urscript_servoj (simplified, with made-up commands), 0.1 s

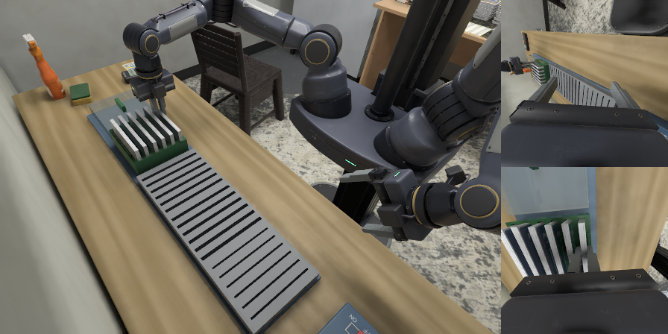R joints 61 60 77 80 -78 89 -75, 506 -422 899, 0 0 -100, -100 1 0, 10. L joints -20 24 -49 112 42 71 -49, 386 193 980, 0 -70 -71, 1 71 -70, 103. Torso joints 508. Base. Camera 777 316 1449, -45 -52 -73, -77 64 2
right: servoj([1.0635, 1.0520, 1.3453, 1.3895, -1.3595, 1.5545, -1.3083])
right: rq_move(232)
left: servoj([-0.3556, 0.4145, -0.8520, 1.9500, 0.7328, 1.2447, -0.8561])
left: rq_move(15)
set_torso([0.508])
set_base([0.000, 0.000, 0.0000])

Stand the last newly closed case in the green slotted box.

right: servoj([1.0592, 1.0543, 1.3410, 1.3865, -1.3621, 1.5545, -1.3086])
right: rq_move(198)
